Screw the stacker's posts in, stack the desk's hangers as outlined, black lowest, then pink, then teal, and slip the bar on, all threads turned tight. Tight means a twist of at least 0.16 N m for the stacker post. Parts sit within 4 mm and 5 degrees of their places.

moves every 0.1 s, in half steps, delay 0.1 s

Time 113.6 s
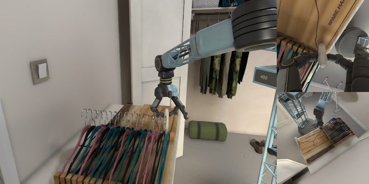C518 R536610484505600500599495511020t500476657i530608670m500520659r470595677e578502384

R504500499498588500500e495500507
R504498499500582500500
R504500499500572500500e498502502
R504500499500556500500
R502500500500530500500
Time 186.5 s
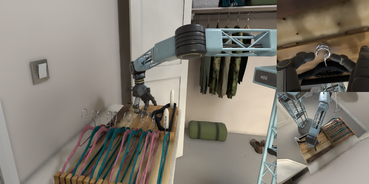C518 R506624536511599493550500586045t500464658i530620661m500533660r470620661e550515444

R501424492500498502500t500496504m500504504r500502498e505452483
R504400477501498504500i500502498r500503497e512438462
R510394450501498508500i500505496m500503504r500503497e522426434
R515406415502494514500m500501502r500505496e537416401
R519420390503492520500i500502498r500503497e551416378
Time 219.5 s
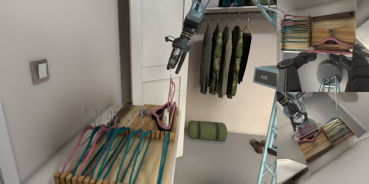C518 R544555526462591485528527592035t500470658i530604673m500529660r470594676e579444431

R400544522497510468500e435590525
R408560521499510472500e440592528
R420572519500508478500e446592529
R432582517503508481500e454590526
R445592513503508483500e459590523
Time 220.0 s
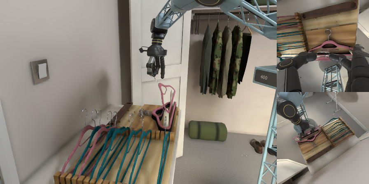C518 R519568533489598484542519589035t500470658i530604673m500529660r470594676e563468438

R455600509506506485500e464588518
R468606505504504489500e472582515
R481606505505502491500e478576512
R488604502505502495500e481574507
R488596502506502497500e486566502
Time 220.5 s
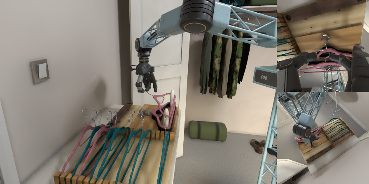C518 R509595535503599488549509587035t500470658i530604673m500528660r470594676e554492443

R492586501505502495500e488562504
R494574501505502493500e491556506
R494562501505500493500e494552501
R496550499505500493500
R498526498
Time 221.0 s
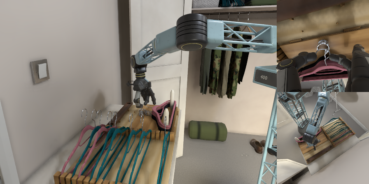C518 R507617536510599492550502587035t500470658i530604673m500528660r470594676e551508445

R500508500
hold
hold
Rt500505498m500493498
Rt500502499i500501499m500498499
Rt500499500i500501500m500501500
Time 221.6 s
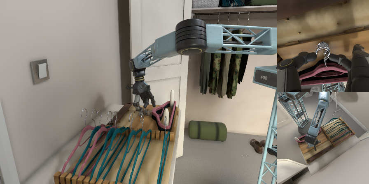C518 R507620536511599493550500587034t500470658i530604673m500528660r470594676e551511445

hold
Rt500498500i500502499m500501500
Rt500498500i500501500m500502500
Rt500496500i500501500m500504500r500502499
Rt500496500i500509494r500514493
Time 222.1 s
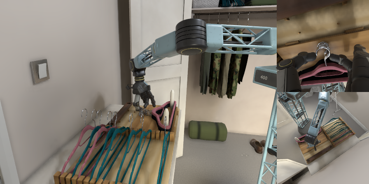C518 R507620536511599493550500587038t500468658i530605672m500530660r470594676e551511445

Ri500508494m500503500r500520489
Rt500498500i500513490r500517490
Ri500508493r500514490
Ri500509493r500511492
R500496500t500499500r500509493
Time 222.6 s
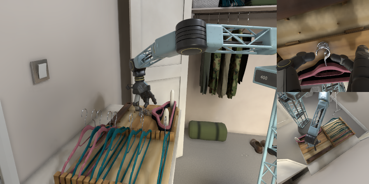C518 R507620536511599493550500587045t500465658i530613666m500533660r470618663e550511445

R500474500t500498501i500505496m500502501
R500446498t500499500i500505496m500501500
R496416488500500502500t500497503i500505496m500504505e509452478
R492400475501498506500i500505496m500502502e514440463
R479402445502496512500t500497503i500505495m500503504e523432440
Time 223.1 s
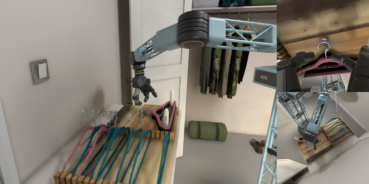C518 R506608534510599493550501587050t500463659i530620661m500536663r470624657e551504443

R470416418503494518500i500504496e532430420
R463430399504492522500i500504496e539438405
R462438391504492524500i500503497e545442404
R462442389504494524500e551444405
R462444389502494524500t500500501e555446412
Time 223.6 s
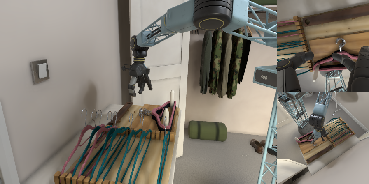C518 R497587511491600497544507590054t500460662i530620661m500538665r470624657e560487421

R460446389502494524500t500499501i500503497e556452418
R460450389500494526500i500503497e558458422
R459458385500494526500i500503497e561466423
R459468385500494526500i500507494e559474428
R457478383500496526500e558482430
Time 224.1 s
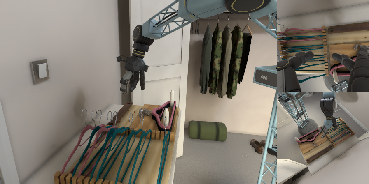C518 R485575481469595497536515592055t500460663i530617663m500538665r470624657e576475399

R459488385500496526500i500507493e554490434
R459498383498496527500i500503497e551502437
R459508387498496527500i500502498e547510442
R463514395498496527500i500503497e542516447
R467514406498498523500i500504496e535520454
